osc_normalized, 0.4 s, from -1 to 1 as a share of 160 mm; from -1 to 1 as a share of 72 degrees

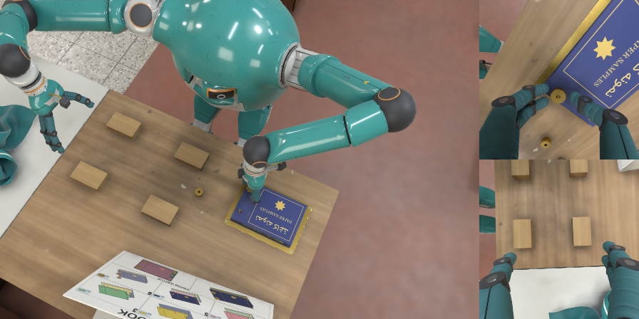R 446 -260 154, 2 33 -95, 100 -2 1, 126, tips 0 -75 145, 12 74 147, -12 74 147. L 371 226 46, -1 0 -100, 82 57 0, 31, tips 0 24 145, 12 -24 146, -12 -24 146. Base. Camera 778 312 1127, -40 -13 -91, -40 91 5

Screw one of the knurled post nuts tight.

[0.000, 0.000, 0.000, 0.000, 0.000, 0.000, -1.00, 0.000, 0.000, 0.000, 0.000, 0.000, 0.000, 0.000, 0.000, 0.000, -0.001, 0.001, -0.008, 0.004, 0.002, 0.656, 0.62, 0.000, -0.030, 0.000, 0.000, 0.038, 0.000, 0.000, 0.020, 0.001, 0.000, 0.000, 0.000]
